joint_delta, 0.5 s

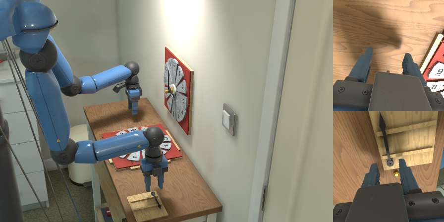R joints 9 1 101 0 -102 81, 437 -272 56, 0 0 -100, -100 0 0, 40. L joints 16 18 80 0 -98 -16, 526 347 62, 0 0 -100, 0 -100 0, 59. Torso joints 770. Base. Camera 23 -1550 1106, 30 83 -47, 94 -33 1

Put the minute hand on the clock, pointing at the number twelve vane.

R496494459500547504484 B500500500
